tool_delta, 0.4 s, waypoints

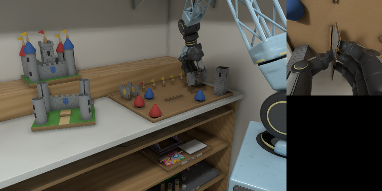R 280 338 1280, 22 94 28, -61 -9 79, 0, tips 0 -12 176, 30 11 178, 0 10 178, -30 11 178. Camera 455, -1 34 94, 100 2 0

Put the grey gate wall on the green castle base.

R622521393493502480500t500509497i500497499m500494498r500496499
